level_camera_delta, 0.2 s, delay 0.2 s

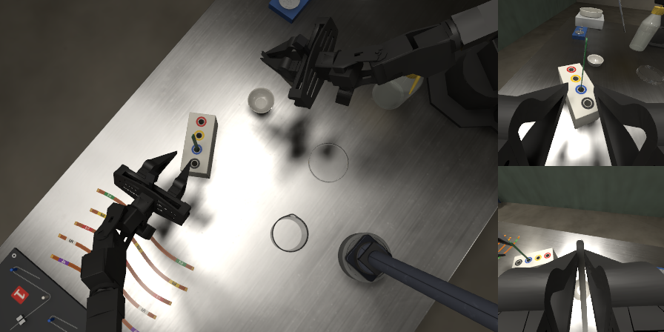R 32 673 317, -79 53 30, 35 0 94, 5. L -136 768 151, 47 46 75, 86 -2 -52, 31. Camera 886, 0 98 18, 100 0 0

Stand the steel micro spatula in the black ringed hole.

R500500500500500500495 L459454442500500500534
